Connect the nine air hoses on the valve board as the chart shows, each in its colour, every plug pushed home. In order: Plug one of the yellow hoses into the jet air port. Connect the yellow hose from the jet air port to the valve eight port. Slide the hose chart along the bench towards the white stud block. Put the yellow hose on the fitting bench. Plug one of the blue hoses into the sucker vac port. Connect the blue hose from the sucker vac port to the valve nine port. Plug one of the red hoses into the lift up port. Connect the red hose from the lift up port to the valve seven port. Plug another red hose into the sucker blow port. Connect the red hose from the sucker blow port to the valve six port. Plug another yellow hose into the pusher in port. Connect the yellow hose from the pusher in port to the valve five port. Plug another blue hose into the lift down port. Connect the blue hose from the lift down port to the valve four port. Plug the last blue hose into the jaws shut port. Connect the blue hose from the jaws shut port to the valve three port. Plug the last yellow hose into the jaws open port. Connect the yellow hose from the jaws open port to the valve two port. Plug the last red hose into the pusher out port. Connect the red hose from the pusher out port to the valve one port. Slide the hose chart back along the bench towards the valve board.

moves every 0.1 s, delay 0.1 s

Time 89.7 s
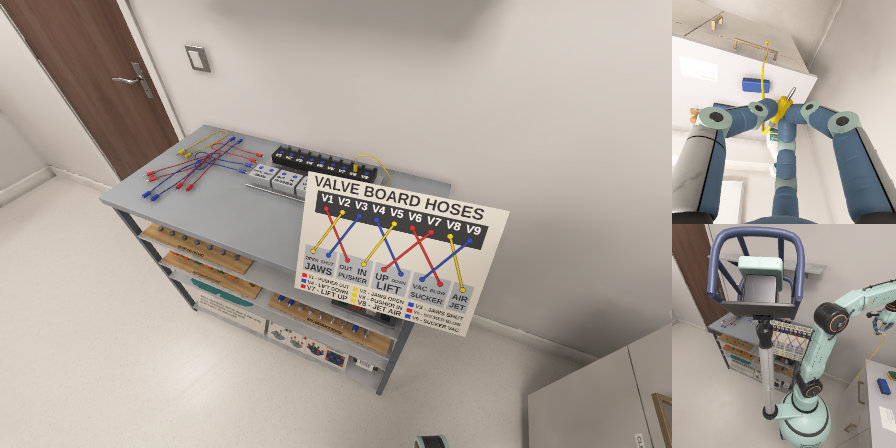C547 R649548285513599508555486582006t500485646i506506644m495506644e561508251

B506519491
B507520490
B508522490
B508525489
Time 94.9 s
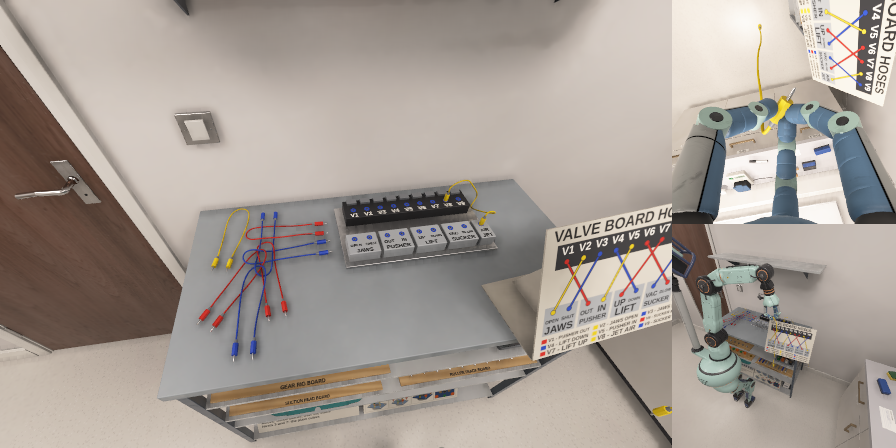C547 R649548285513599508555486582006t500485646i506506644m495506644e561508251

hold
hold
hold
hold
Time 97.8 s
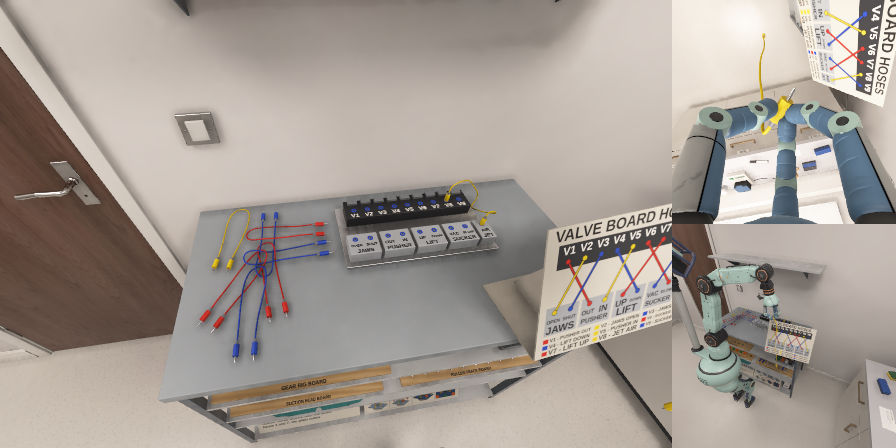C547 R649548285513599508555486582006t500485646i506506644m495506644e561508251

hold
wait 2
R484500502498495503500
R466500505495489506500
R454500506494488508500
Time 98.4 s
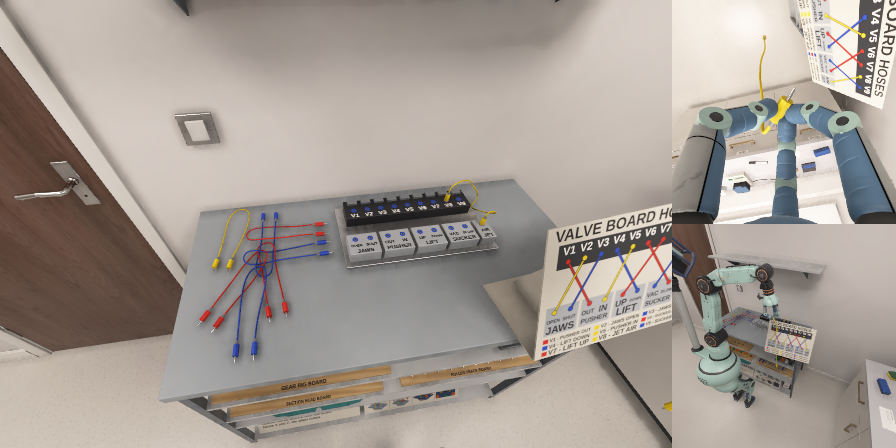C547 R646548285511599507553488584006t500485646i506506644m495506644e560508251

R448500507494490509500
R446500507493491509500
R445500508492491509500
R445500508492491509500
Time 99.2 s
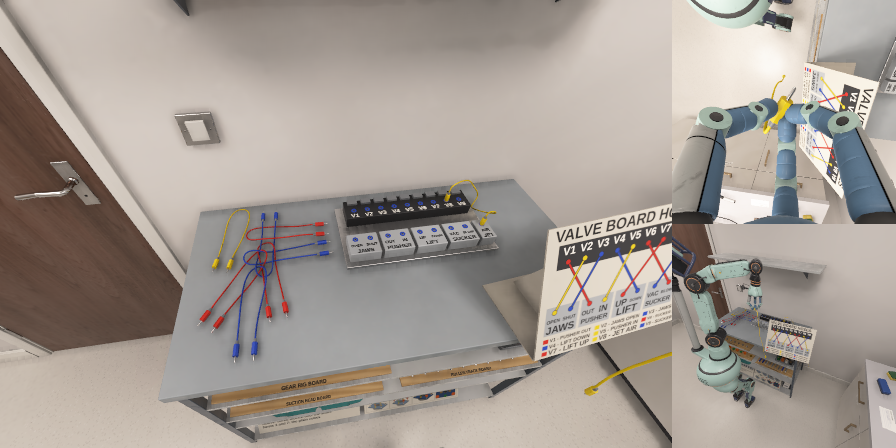C547 R601548291491599486526516595006t500485646i506506644m495506644e544507242

R449500523499491500500
R457501532501491499500
R464502541502491499500
R471502548504492500500
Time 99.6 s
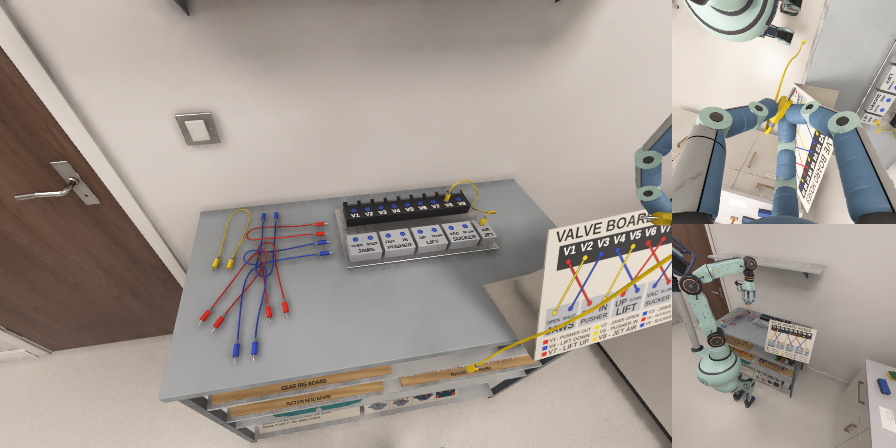C547 R580548301495598482513519597006t500485646i506506644m495506644e545506237

R476504550507492500500
R476511548508491500500
R474519542509491500500
R473531529509491500500
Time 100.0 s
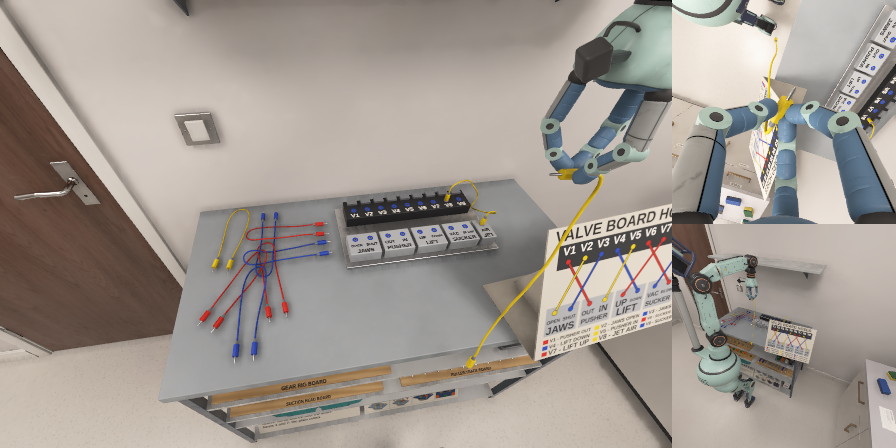C547 R569551321499599488501512599006t500485646i506506644m495506644e550507245

R473541513508492500500
R472546502507493500500
R471547497505494501500
R470546495502496501500
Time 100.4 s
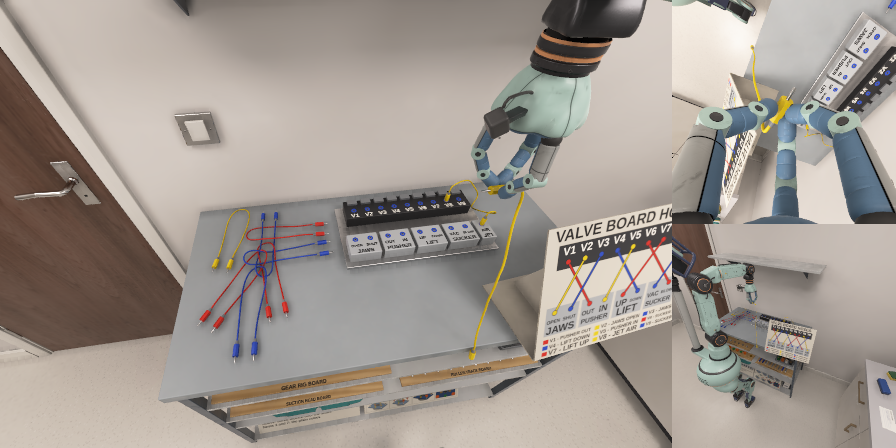C547 R557567329501600498489502599006t500485646i506506644m495506644e551506243

R468546494
R468545493
R467544492
R467544492
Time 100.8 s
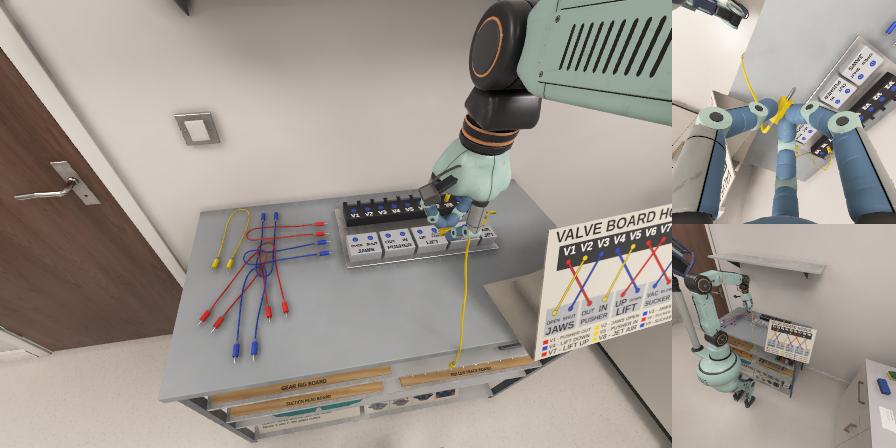C547 R544587326501600499485501599006t500485646i506506644m495506644e552506241

R467544492
R468544492
R467544492
R467545493
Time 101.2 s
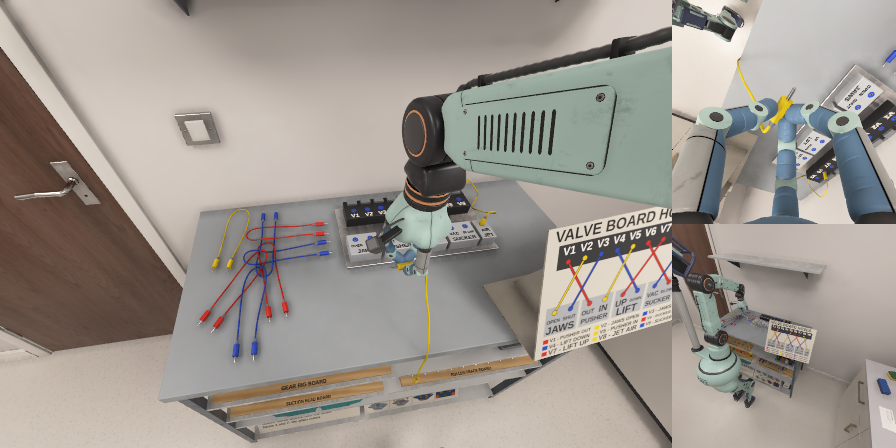C547 R530606322501600500485501599006t500485646i506506644m495506644e552507247

R467544493
R467544492
R467544492
R467545493
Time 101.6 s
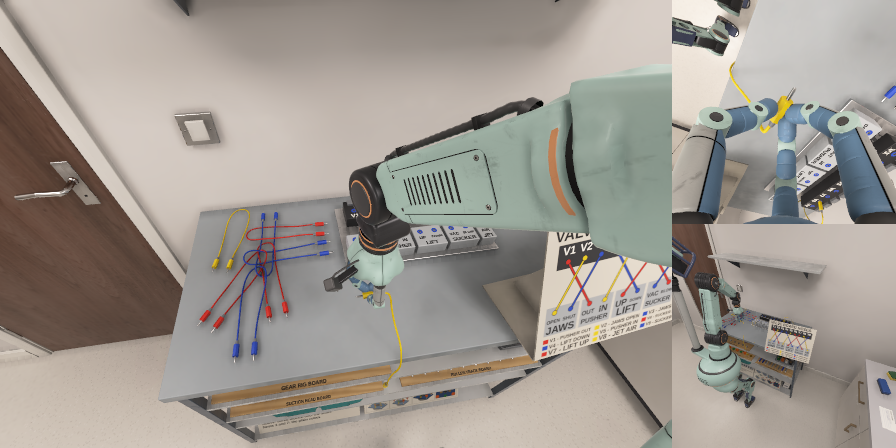C547 R515625319501600500485500599006t500485646i506506644m495506644e546509258

R467545493
R467545493
R468545493
R471546496
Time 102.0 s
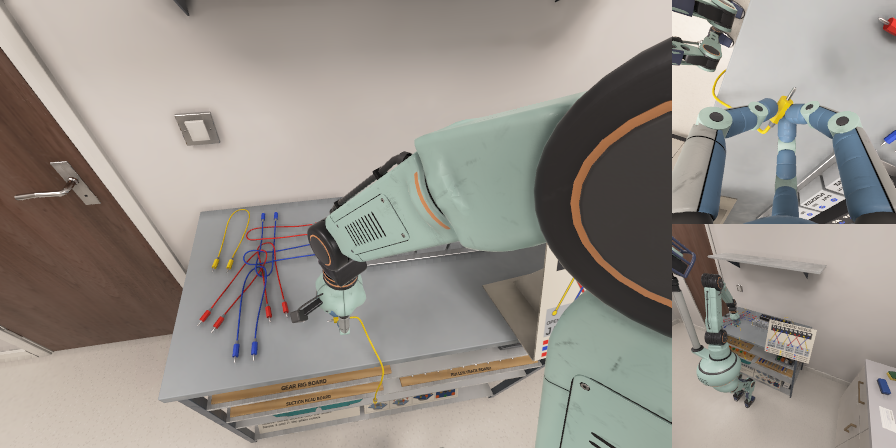C547 R501645316501600500485501599006t500485646i506506644m495506644e535515272

R476545499
R486528500
R495510500
R499501500
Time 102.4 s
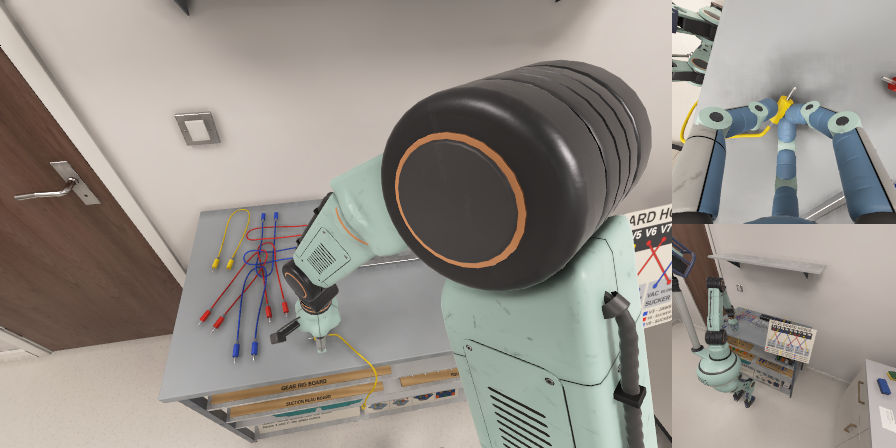C547 R492662314501600500485501599005t500485646i506506644m495506644e523524282

hold
hold
hold
hold
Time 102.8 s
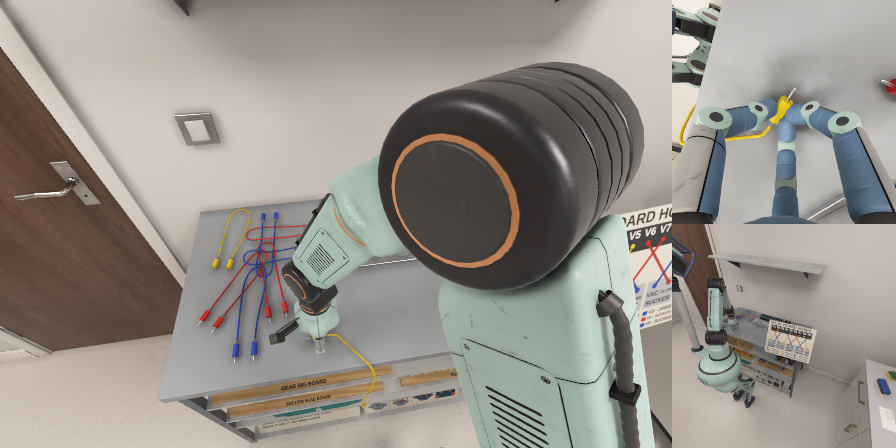C547 R491662315500600500485500599005t500485646i506506644m495506644e523524282

Rt500515492i487490490m513489490
Rt500509495i495494495m505493495
Rt500499499i506501500m493500500
Rt500494500i512504502m487504502
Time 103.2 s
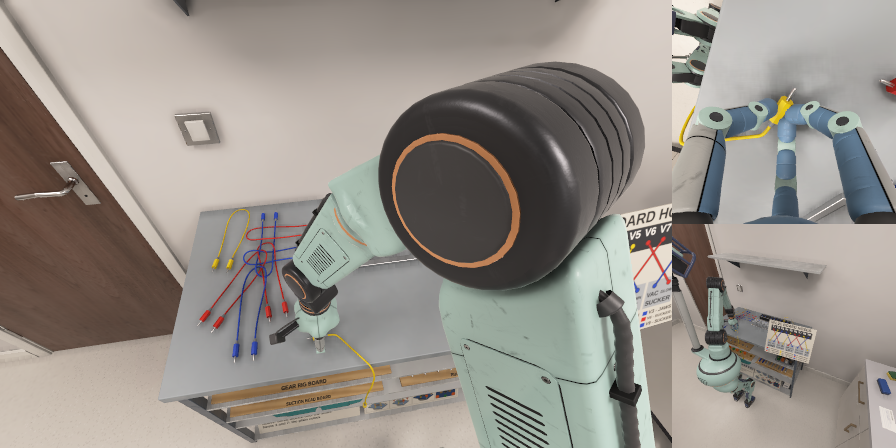C547 R491662315500600500485500599006t500485646i506506644m495506644e523524282

Rt500493501i513505503m485505503
Rt500494501i513505503m486505503
Ri506502502m494503502
Rt500496501i502500501m498501501
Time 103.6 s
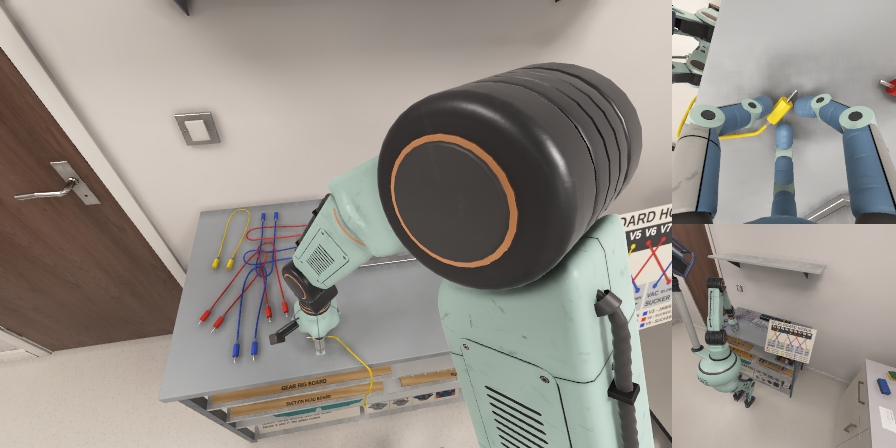C547 R491662315500600500485500599026t500479646i518511646m482510646e523524282

Ri499499500
hold
R501500500
R500496500t500500501i499500500m500501500
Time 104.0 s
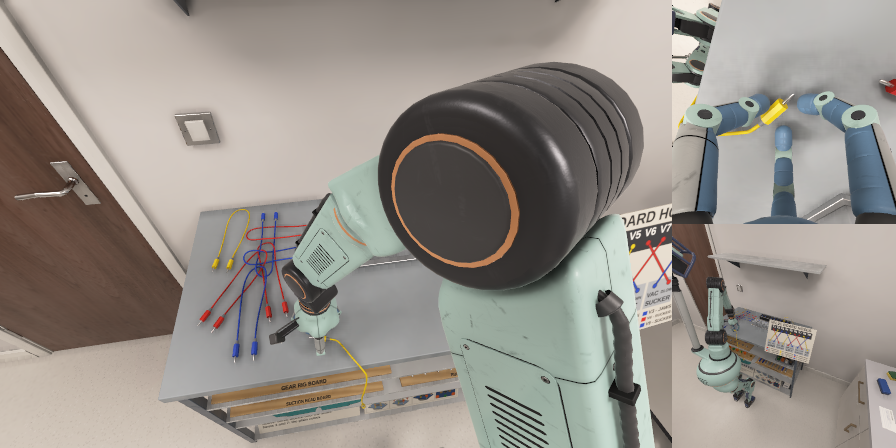C547 R491662315500600500485500599030t500476647i520511647m480511647e523524282

R500487500
R500467500t500502500m501500500
R501458500t500502499
R501472499
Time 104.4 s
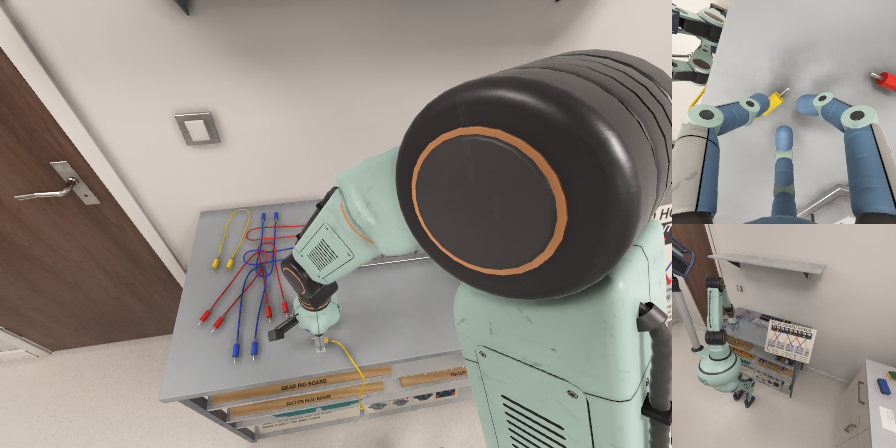C547 R491655315500600500485500599030t500476647i519511647m480512647e526521278

hold
hold
hold
hold
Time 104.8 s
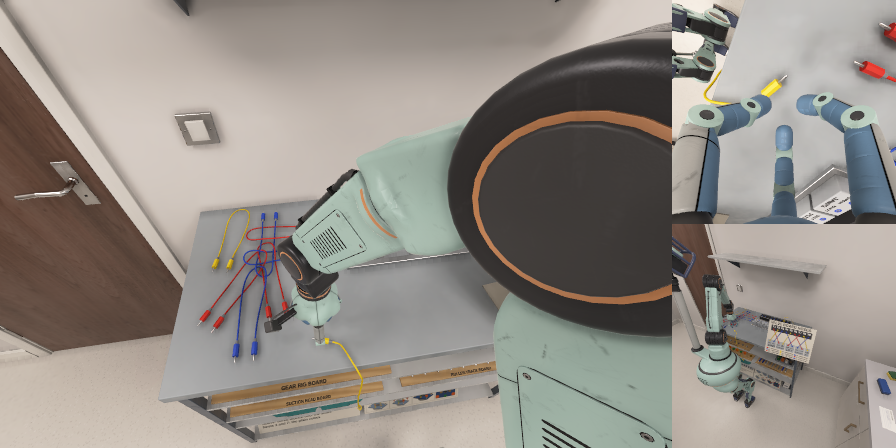C547 R492648314500600500485500599028t500478647i519511647m481511647e530518274

hold
hold
hold
hold
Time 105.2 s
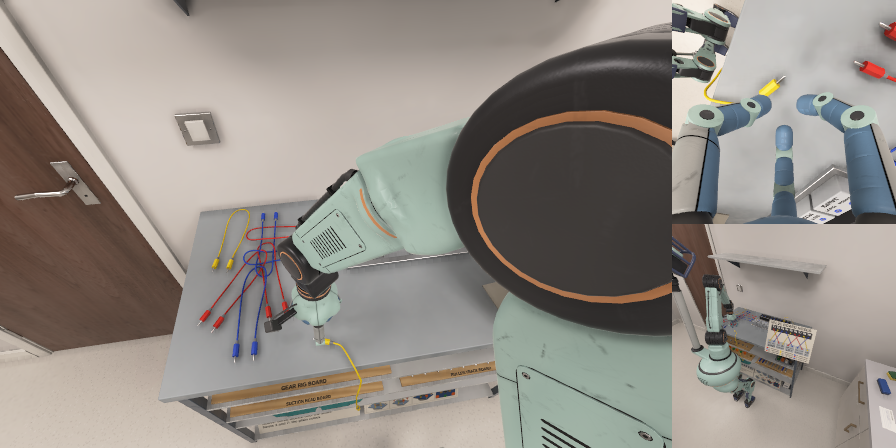C547 R492648314500600500485500599028t500478646i519511647m481511647e529518274

hold
hold
hold
hold
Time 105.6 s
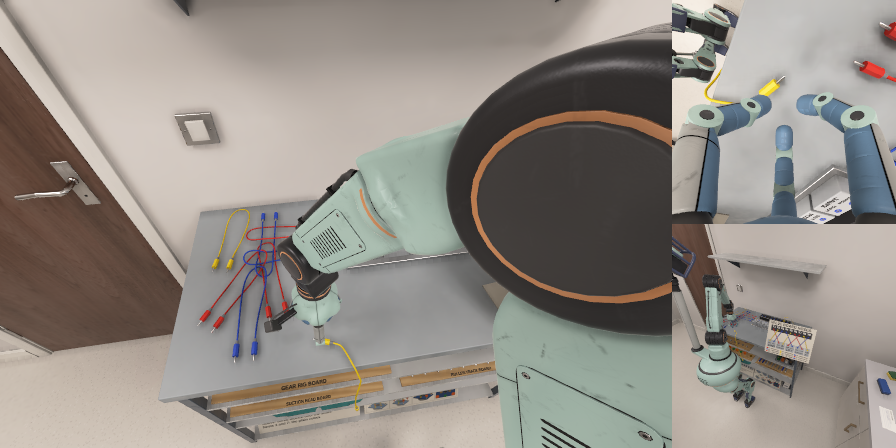C547 R492648315500600500485500599028t500478646i519511647m481511647e529518274

hold
hold
hold
hold
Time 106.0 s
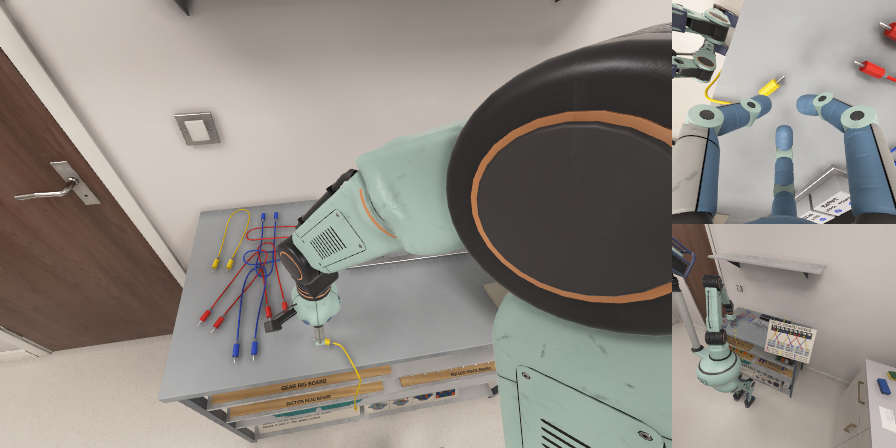C547 R492648315500600500485500599028t500478646i519511647m481511647e529518274

hold
hold
hold
hold
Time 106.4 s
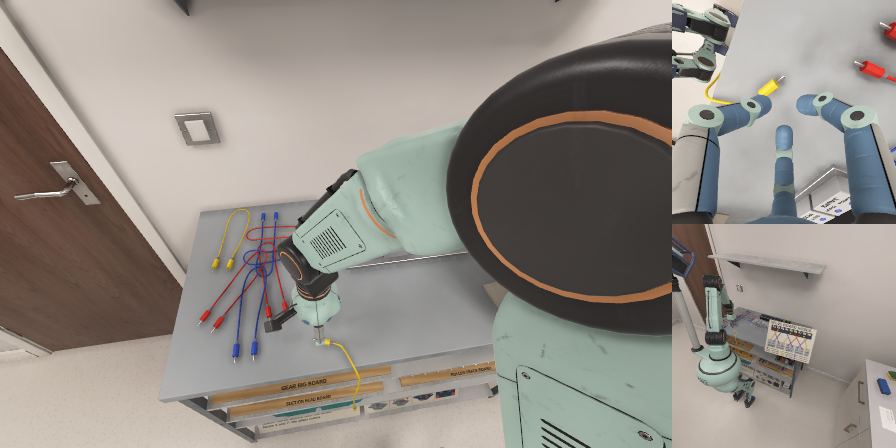C547 R492648315500600500485500599028t500478646i519511647m481511647e529518274

hold
hold
hold
hold
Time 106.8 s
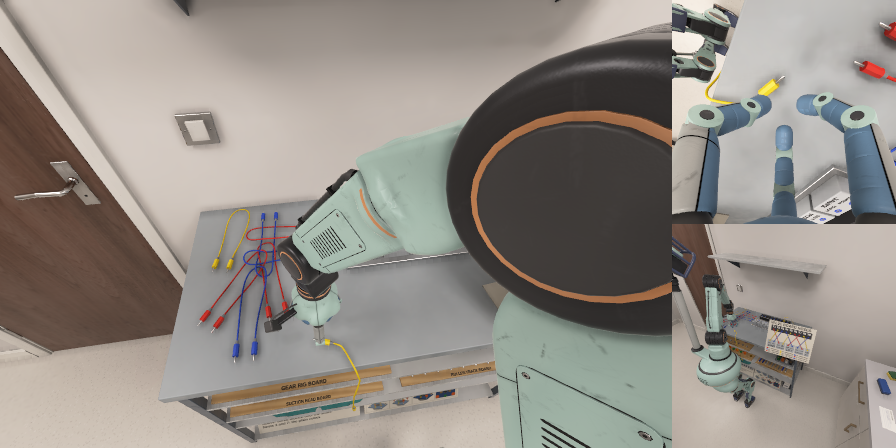C547 R492648315500600500485500599028t500478646i519511647m481511647e529518274

hold
hold
hold
hold
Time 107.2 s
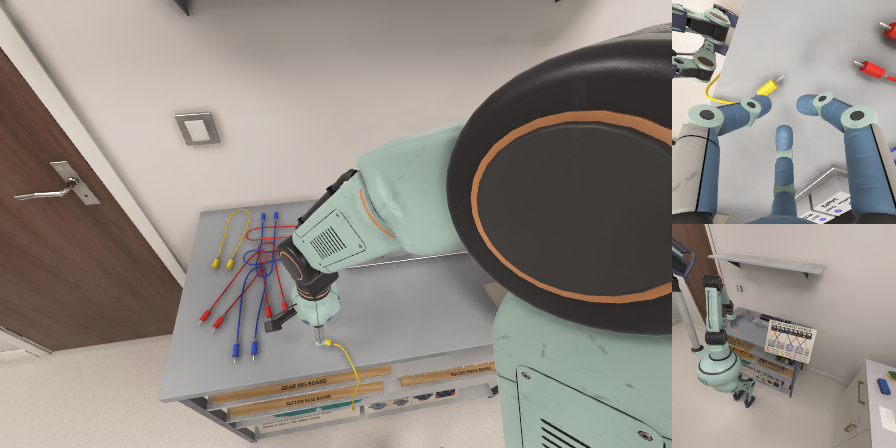C547 R492648315500600500485500599028t500478646i519511647m481511647e529518274

hold
hold
hold
hold
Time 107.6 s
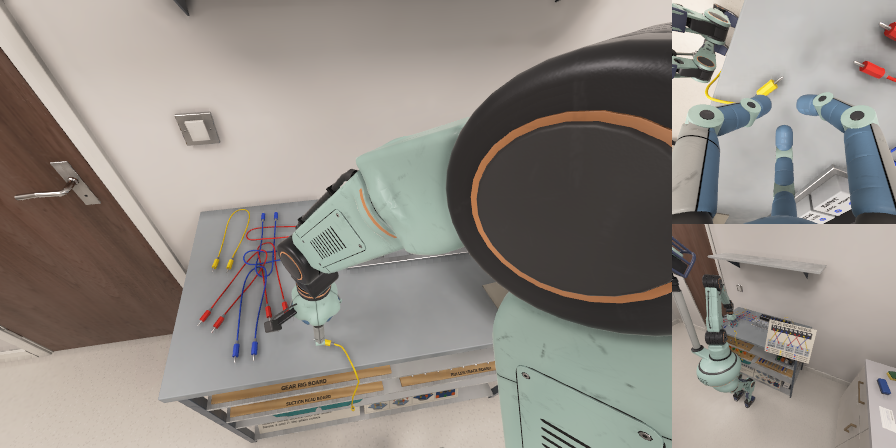C547 R492648315500600500485500599028t500478646i519511647m481511647e529518274

hold
R504506497500509500500
R509512493500519501500
R509513492500524501500
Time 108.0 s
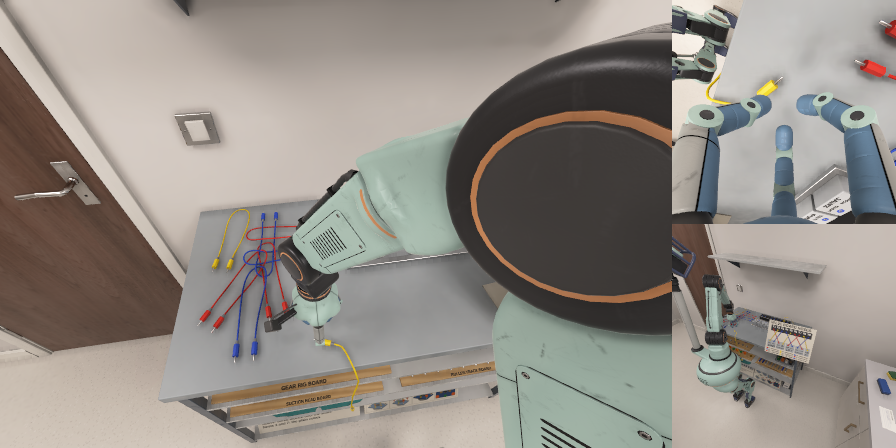C547 R492649314500600500490500599028t500478646i519511647m481511647e529518275

R507509494500525500500
R504505497500516500500
R501502499500506500500
hold
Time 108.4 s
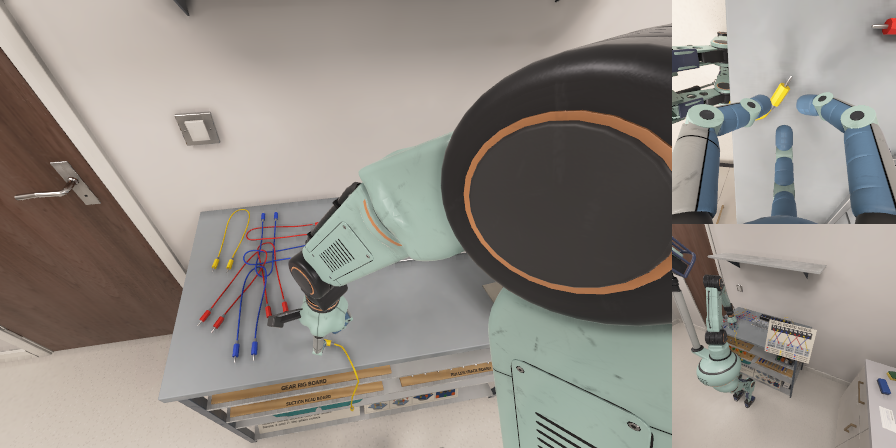C547 R495653312500600500521500598028t500478646i519511647m481511647e529518275

R500500500
R500501500i499499500m501499500
R501510500499499500500t500504499i495497498m506496498
R501519500t500501500i499500500m501499500
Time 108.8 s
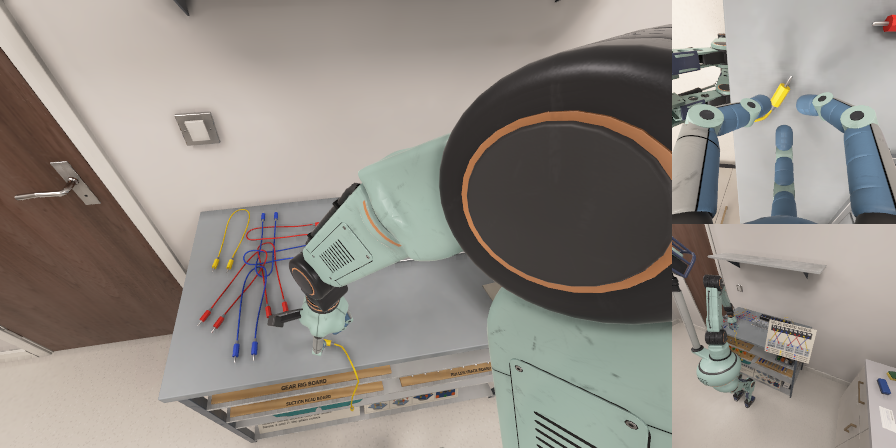C547 R495654312500600500522500597027t500478646i518511647m481511647e529518276

R500521500t500504499i495497498m505497498
R500517500t500499501i502501501m498501501
R500510500
R500505500
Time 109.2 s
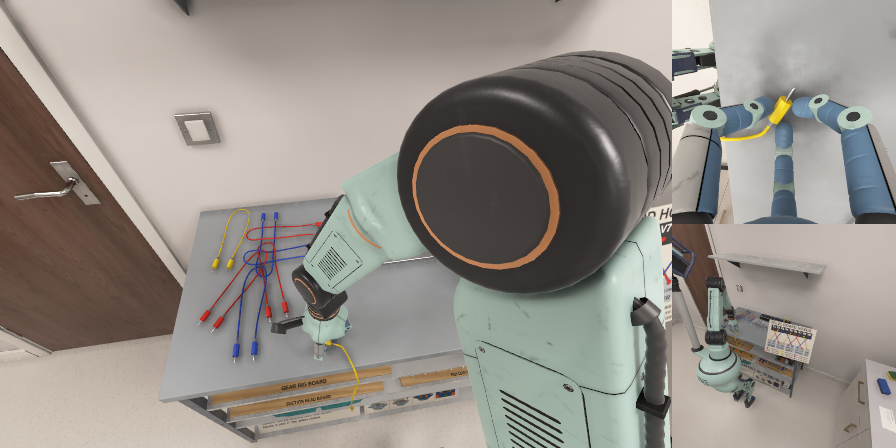C547 R495662311500600499522501598021t500481646i516509646m484509646e525522281

hold
hold
Rm497502500
Rt500504500i496498500m503498500
hold
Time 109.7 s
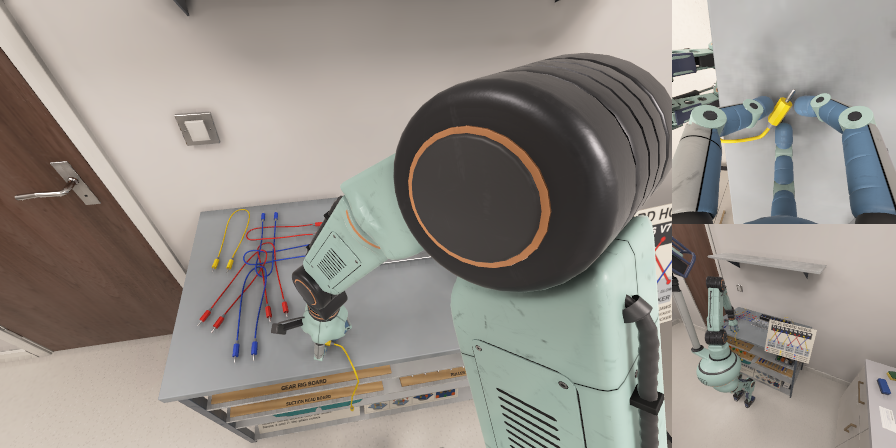C547 R495662311500600499522501598023t500481646i517510646m483510646e525523281

Rt500505500
Rt500499500i499499500m501499500
Rt500506498i493496497m506496497
Rt500511494i486491492m514492492
Rt500517492i481489488m519489488
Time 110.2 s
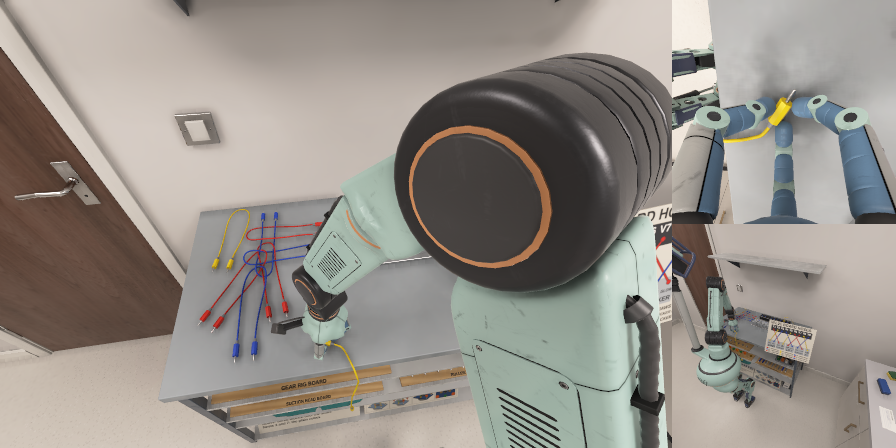C547 R495662311500600499522501598018t500483647i514509646m486508646e525523281

hold
Rm511491492
hold
hold
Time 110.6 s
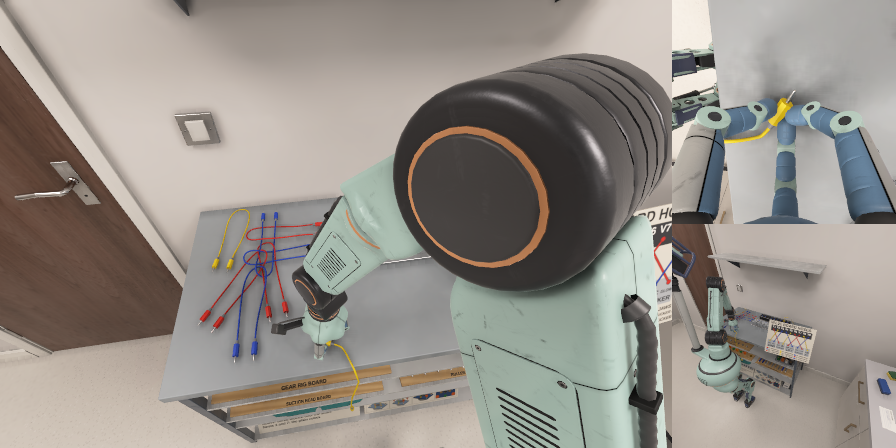C547 R495662311500600499522501598006t500485646i506507643m494507643e525523281

hold
R500501500
R500500500
R500499501
R501494501
R501486501
R503470503502499499500
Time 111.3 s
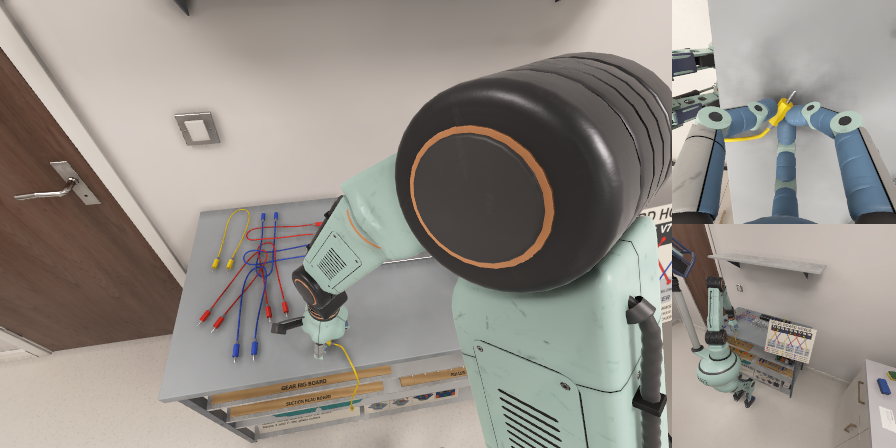C547 R495661311500600499522501598006t500485646i506507643m494507643e526522281

R505456506
R507448508502500499500
R507447509502500499500
R506447510502500499500
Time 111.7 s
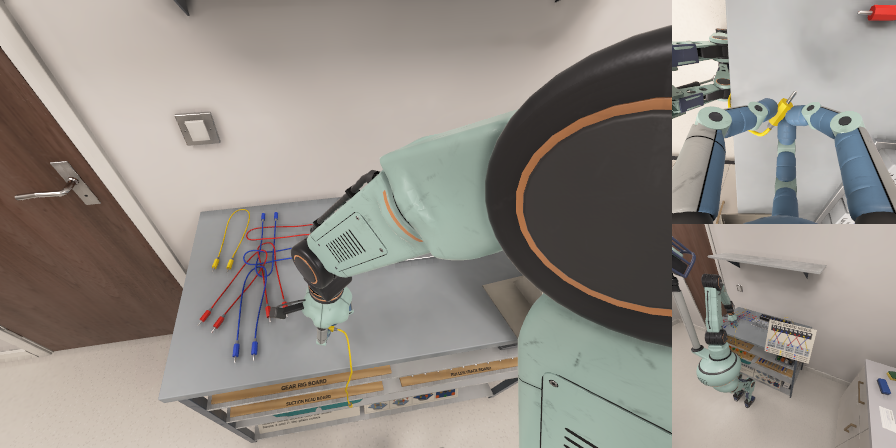C547 R497644314501600502521498598006t500485646i506507643m494507643e534515270

R506448509502500499500
R506448509
R506448509501500499500i490490492
R506448510502500499500
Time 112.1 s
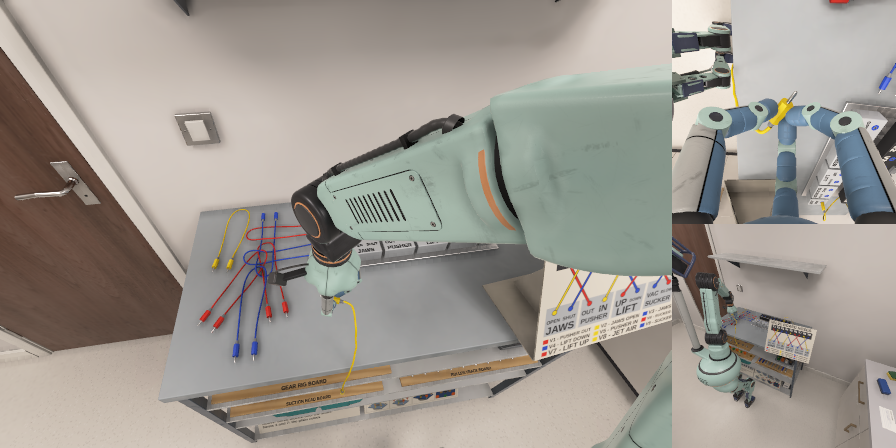C547 R500621318501600505521495598006t500485646i505507643m494507643e544509258

R506448511
R506448511501500499500
R505449511501500499500
R504448511501500499500
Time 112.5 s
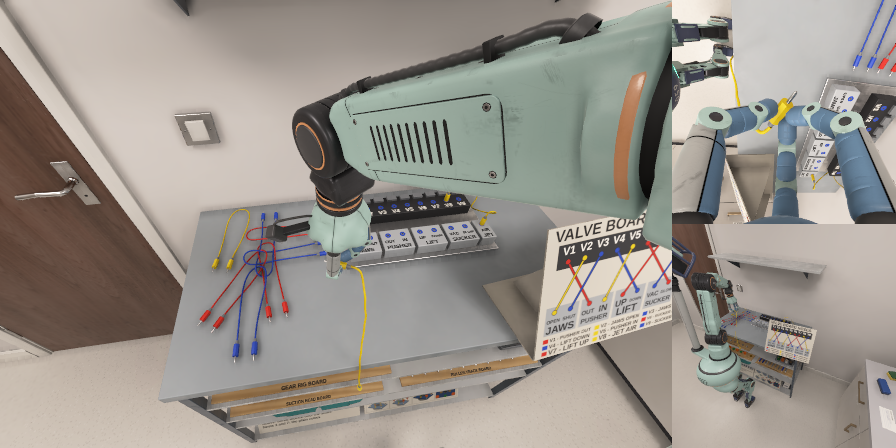C547 R503598323502600508521492598006t500485646i505507643m494507643e549507251

R505448511501500499500
R506449513502500499500
R507451515
R512457523501500499500
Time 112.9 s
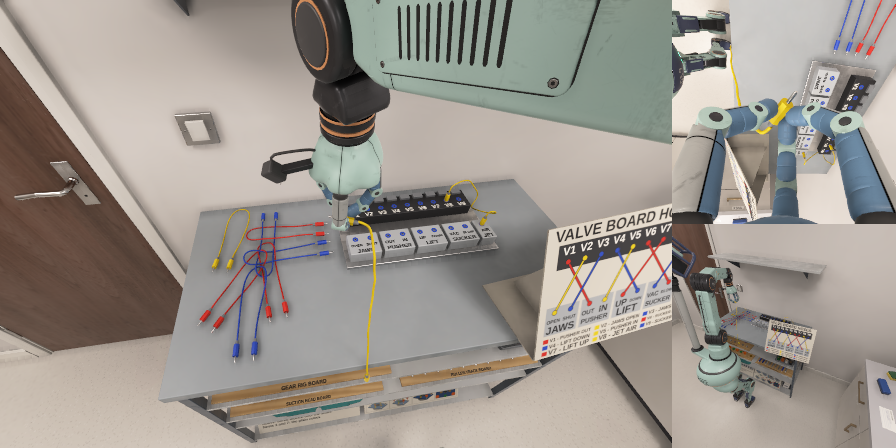C547 R505576328502599510521490597006t500485646i505507643m494507643e551507248

R516466532501499499500
R521480541501499499500
R524493546502500500500
R526502548502500500500
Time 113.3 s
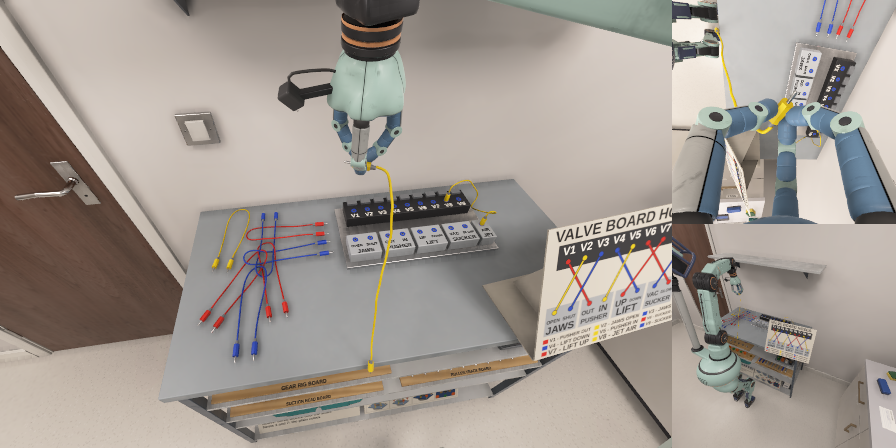C547 R512561340503599511520489597006t500485646i505507643m494507643e548508255

R524506544502499499500
R515506528
hold
hold
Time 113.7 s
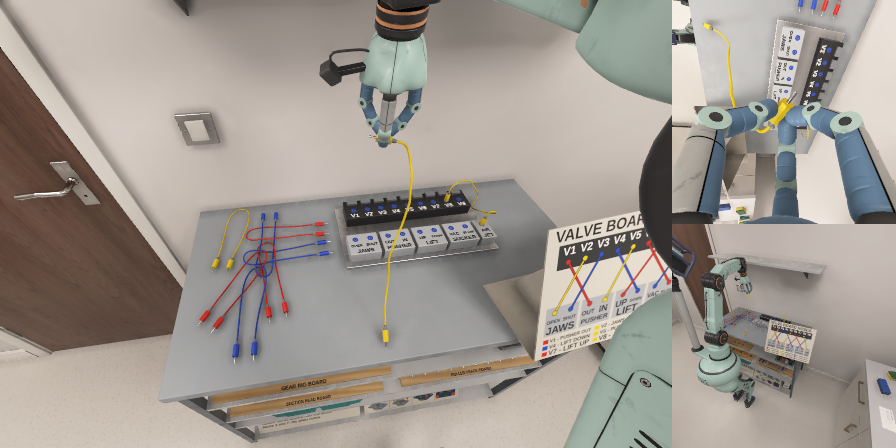C547 R521562357503599512519487597006t500485646i505507643m494507643e545512266

hold
hold
hold
hold
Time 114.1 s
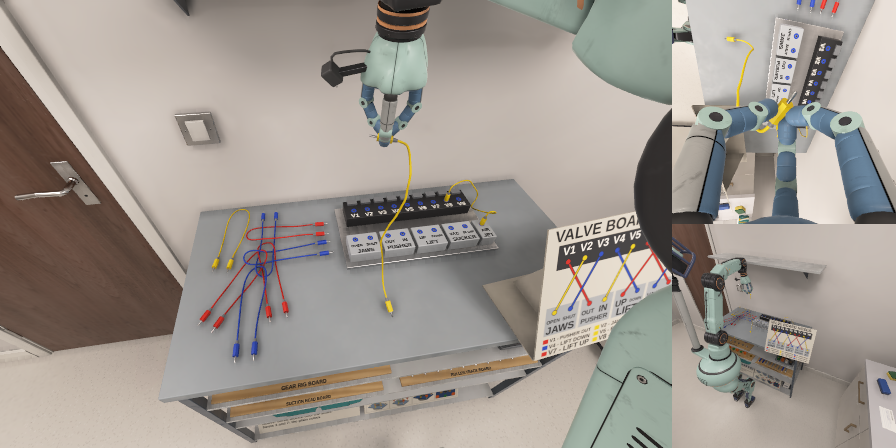C547 R521562357503599513519486597006t500485646i505507643m494507643e545512267

R499501501
hold
hold
hold
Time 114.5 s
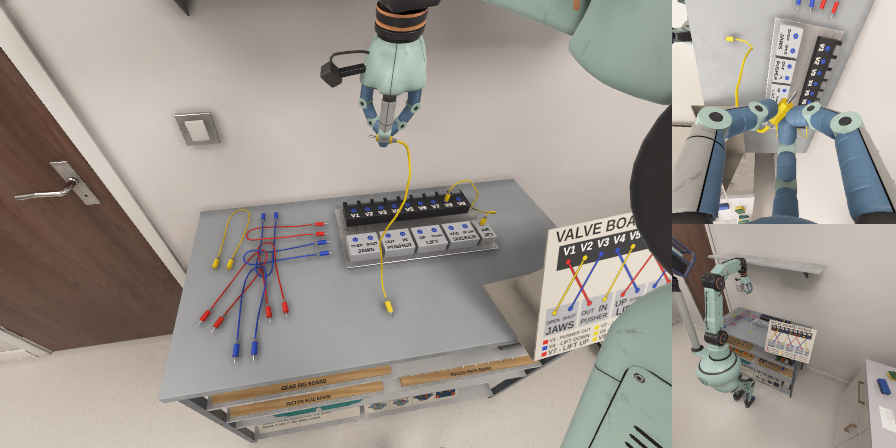C547 R521562358503599513519486597006t500485646i505507643m494507643e545512267

hold
R517514494499498500500
R534528489498495500500
R542534487498494500500
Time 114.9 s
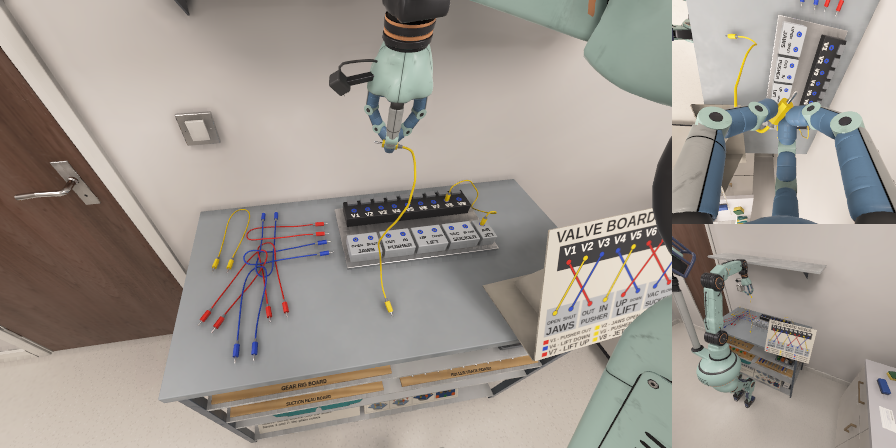C547 R526566356503599512517487598006t500485646i505507643m494507643e546511265

R541534487498494499500
R539534488498495499500
R539534488498495499500
R538536488498495500500
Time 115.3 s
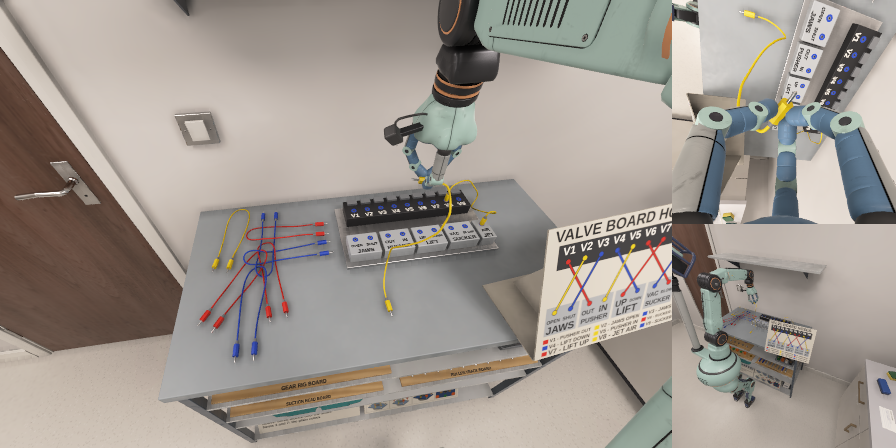C547 R543581350502600510508490599006t500485646i505507643m494507643e550509259

R536537488498496500500
R534540489498496499500
R531542489499495499500
R528545490499496500500
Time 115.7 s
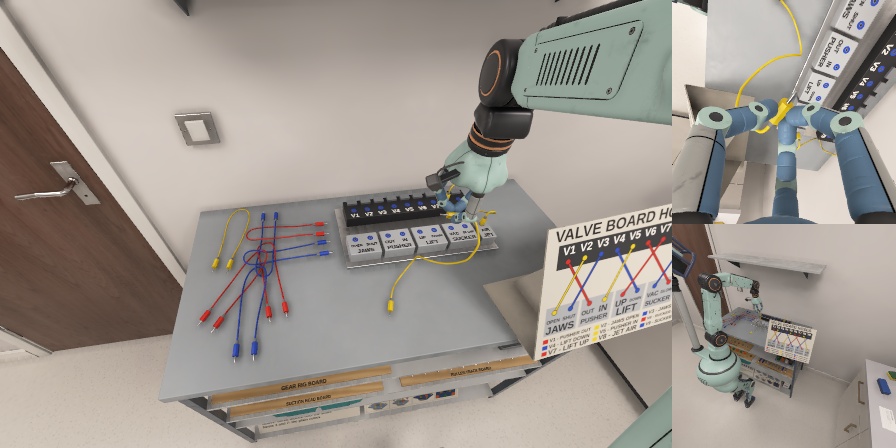C547 R559598345501600507501493600006t500485646i505508643m494507643e552509258

R524546490498496500500
R520548489498496499500
R516550488499496499500
R508549485499497500500
